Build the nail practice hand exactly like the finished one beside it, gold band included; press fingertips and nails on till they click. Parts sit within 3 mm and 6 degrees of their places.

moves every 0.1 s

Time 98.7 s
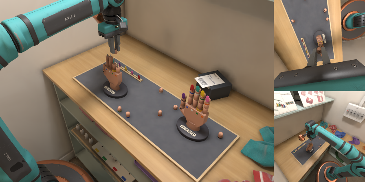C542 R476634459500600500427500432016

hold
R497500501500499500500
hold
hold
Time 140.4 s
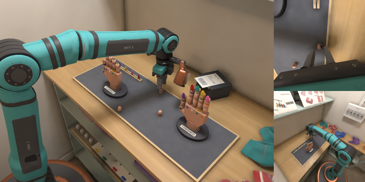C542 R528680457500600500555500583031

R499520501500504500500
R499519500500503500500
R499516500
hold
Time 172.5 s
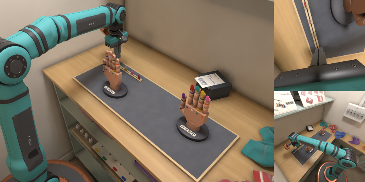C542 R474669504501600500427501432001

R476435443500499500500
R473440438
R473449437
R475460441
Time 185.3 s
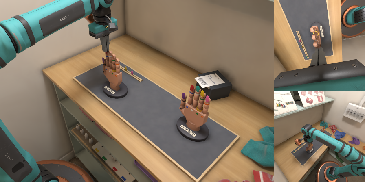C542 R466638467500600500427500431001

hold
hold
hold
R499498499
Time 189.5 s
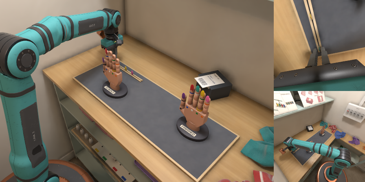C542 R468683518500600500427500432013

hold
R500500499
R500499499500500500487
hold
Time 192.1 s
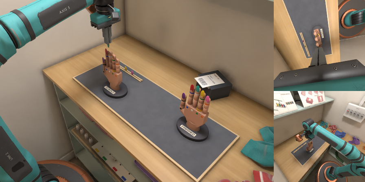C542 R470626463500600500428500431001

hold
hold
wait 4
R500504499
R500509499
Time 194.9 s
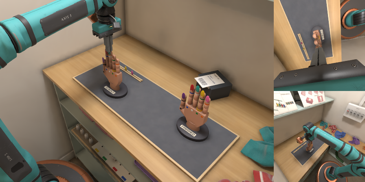C542 R470635463500600500428499431001

R499497499
hold
hold
R499497499500500499513
hold
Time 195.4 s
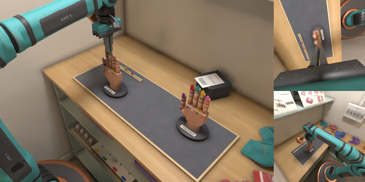C542 R470635463500600500428500431014

hold
hold
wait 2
R500491499
R500482501
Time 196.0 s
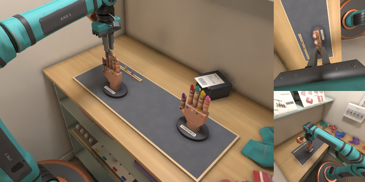C542 R470634463500600500428500431014

R503476508
R507478518
R514494534500501500500
R519513548
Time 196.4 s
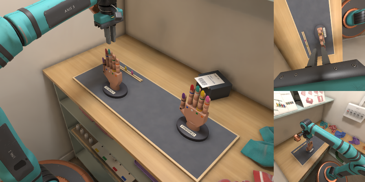C542 R473629470501600500428500431014

R523532558
R524545561501501500500
R523555558
R520562552
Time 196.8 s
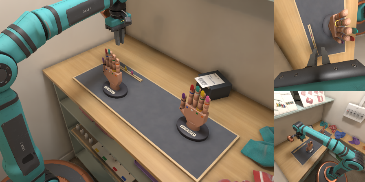C542 R481643489500600500427500432014

R516569541
R512573529
R507570516
R502563507
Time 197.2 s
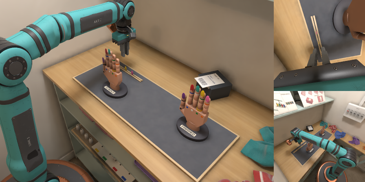C542 R485667499500600500427500432014

R500548501
R499533499500500500500
R499517499
R499507499
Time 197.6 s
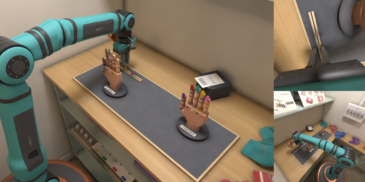C542 R485677500500600500427500432014

hold
hold
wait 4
R500501499
R500505499
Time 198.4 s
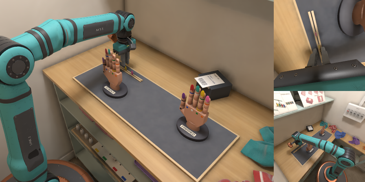C542 R485678500500600500427500432014

R500510499
R500514499
R500513498
R500511498
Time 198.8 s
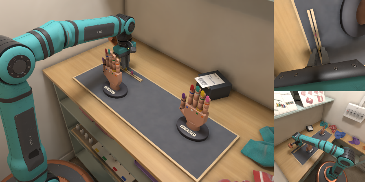C542 R485683500500600500427500432014

hold
hold
R500500499
R500499499500500500486
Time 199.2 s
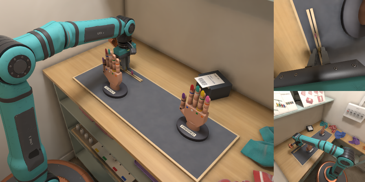C542 R485684499500600500427500432014

hold
hold
hold
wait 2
R499490499
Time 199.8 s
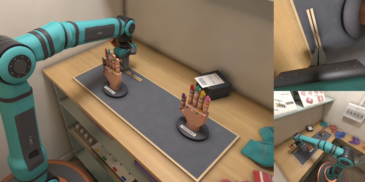C542 R485684499500600499427500432001

R499480499
R499461499
R499445498
R498432493
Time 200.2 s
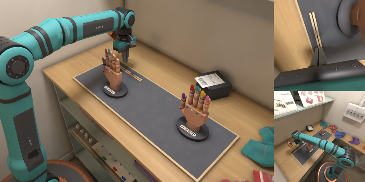C542 R485672500500600500427500432001

R496426485
R492426471
R488428458
R485432446
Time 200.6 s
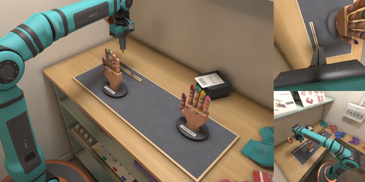C542 R482648490500600500427500432001

R483436439500499500500
R482440435
R482445435
R483460440
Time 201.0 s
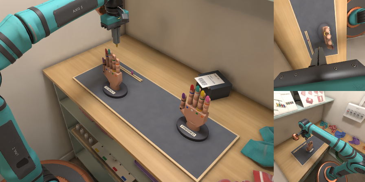C542 R477630470500600500428500431001

R485477449
R490495464
R494505479
R497507490
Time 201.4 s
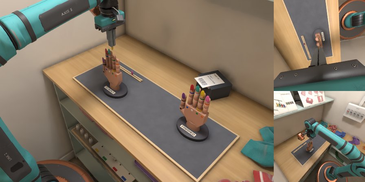C542 R474627459500600500427500431001

hold
hold
hold
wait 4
R499504499
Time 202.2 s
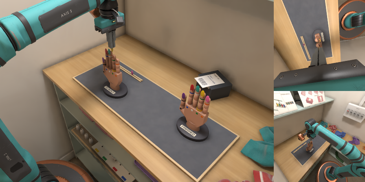C542 R474628459500600500427500431001

R499509500
R499513500
R499514500
R500512500
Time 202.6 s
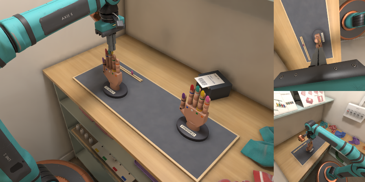C542 R474633459500600500427500431001

R500510500
R500508500
R500507500
R500506499
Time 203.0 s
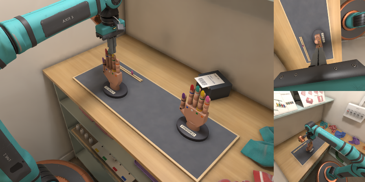C542 R474636459500600500427500431001

R499506499
hold
hold
R499500499
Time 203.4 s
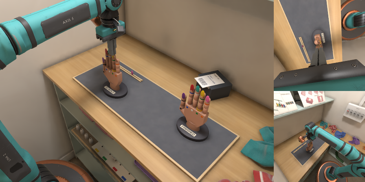C542 R474637459500600500428500431001

hold
hold
R499503499
R499506499
R499507499
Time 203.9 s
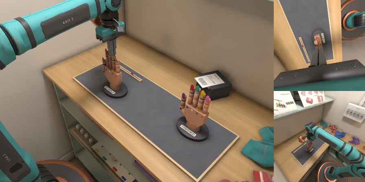C542 R474637459500600500427500431001

R499505499
R500501500
R500498500
R500497500
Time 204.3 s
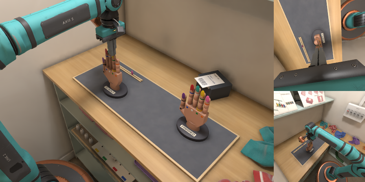C542 R474637459500600500428500431001

hold
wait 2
R499498499
R499498499501500500513
hold
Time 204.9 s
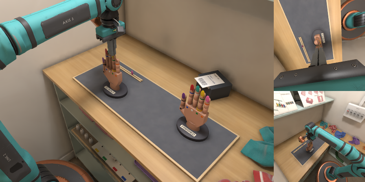C542 R474637459500600500428500431001

hold
hold
hold
hold
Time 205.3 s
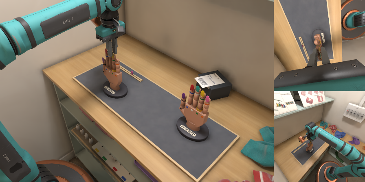C542 R474637459500600500428500431014

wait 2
R499491499
R500482501
R505476508
R511477518
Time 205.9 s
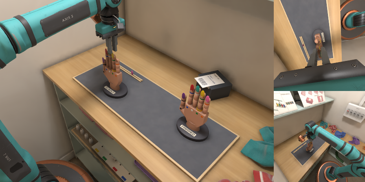C542 R474633460500600500428500431014

R521491533
R529508547
R534528555
R535543557500501500500
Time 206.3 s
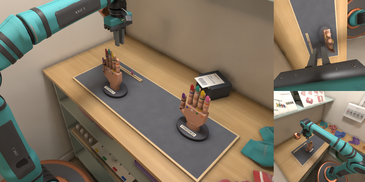C542 R482634473500600500428500431014

R532556552
R526566544
R518573530
R511575518
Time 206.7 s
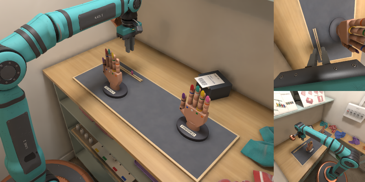C542 R492654488499600500427499432014

R505570507
R501560502
R500543499
R500527499
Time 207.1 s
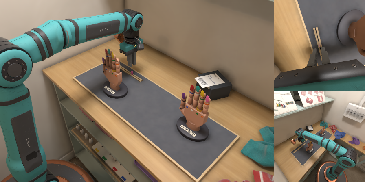C542 R493674490500600500427500432014

R500513499
hold
hold
hold
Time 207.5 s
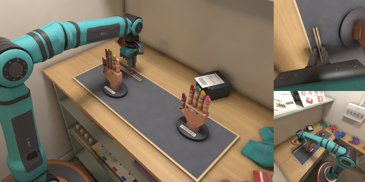C542 R493678491500600500427500432014

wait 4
R499501498
R499504498
R500509498
R500513499
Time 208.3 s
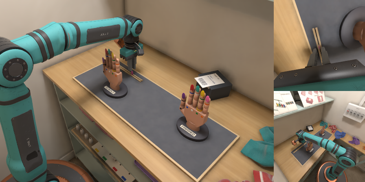C542 R493680490500600500427500432014

R500514499
R499511499
hold
hold
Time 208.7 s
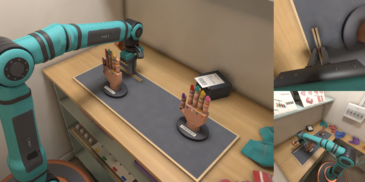C542 R493684490500600500427500432014

hold
R500499499500500500486
hold
hold
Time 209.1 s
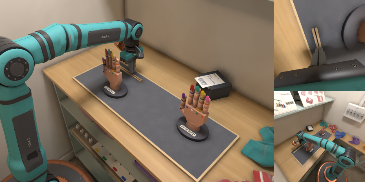C542 R493684490500600500427500432001

hold
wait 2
R500490498
R500478498
R499457499
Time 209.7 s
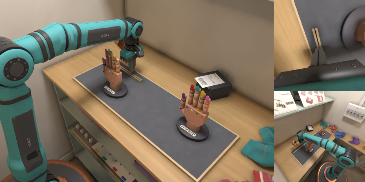C542 R493680490500600500427500432001

R499440498
R496428491
R492422482
R485423467
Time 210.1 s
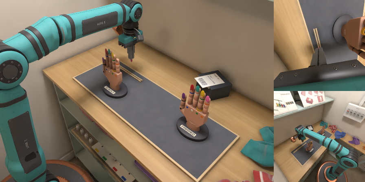C542 R492658487500600500427500432001

R478425454
R474431443
R471436437
R471448437499499500500
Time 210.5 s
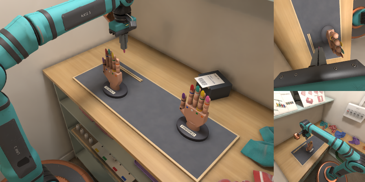C542 R484636470500600501427500432001

R473461441
R479481455
R486496469
R492503484500500500500
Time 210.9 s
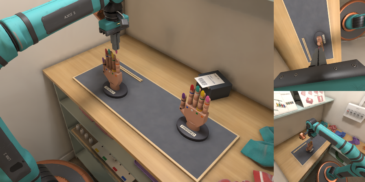C542 R478630456500600500428500431001

hold
R498501497
hold
hold
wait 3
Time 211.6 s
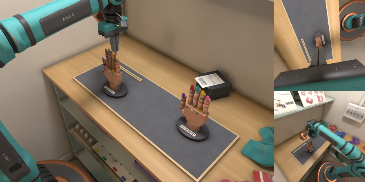C542 R477631455500600500428500431001

R500504499
R500509499
R500513499
R499514499
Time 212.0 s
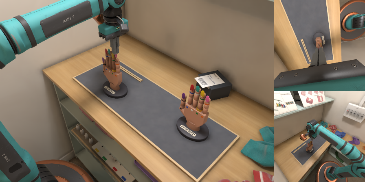C542 R477634455500600500428500431001

R499512499
R500510500
R500508500
R500508500
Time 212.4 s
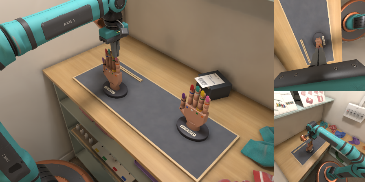C542 R478637455500600500428500431001

R499507500
R499506499
hold
hold
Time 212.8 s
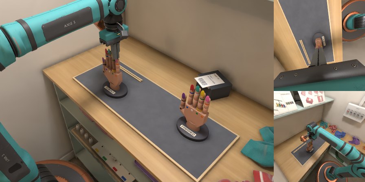C542 R478639455500600500428500431001

hold
hold
R499503499
R499506499
R499506499
